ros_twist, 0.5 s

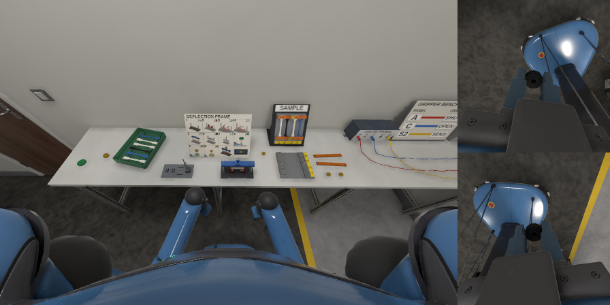R 299 -151 81, 0 0 -100, 25 -97 0, 24. L 313 127 96, 0 -1 -100, -50 -87 1, 24. Base. Head 0 54. Camera 104 1 896, 59 0 -81, 0 -100 0

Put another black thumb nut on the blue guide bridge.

right_twist: {linear: {x: 0.109, y: 0.008, z: 0.043}, angular: {x: 0.00, y: 0.00, z: 0.00}}
right_gripper: {position: 0.000}
left_twist: {linear: {x: 0.104, y: -0.033, z: 0.039}, angular: {x: 0.00, y: 0.00, z: 0.00}}
left_gripper: {position: 0.000}
cmd_vel: {linear: {x: 0.000, y: 0.000}, angular: {z: 0.000}}
head: {pan: 0.00, tilt: 0.00}
